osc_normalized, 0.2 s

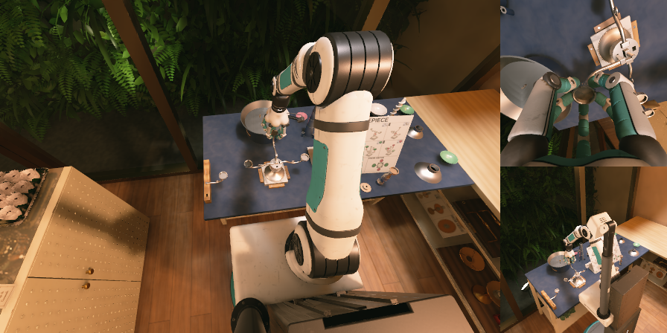R 595 -21 214, 3 1 -100, -16 99 0, 34, tips 0 -24 147, 24 -8 147, 15 21 146, -15 21 146, -23 -7 146. Base. Camera 11 177 896, 52 -8 -85, -14 -99 0

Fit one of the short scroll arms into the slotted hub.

[-0.005, -0.001, -0.027, 0.000, 0.000, 0.000, 0.76, 0.000, 0.000, 0.000, 0.000, 0.000, 0.000, 0.000, 0.000, 0.000, 0.000, 0.000, 0.000, 0.000, 0.000, 0.000, 0.000, 0.000, 0.000]
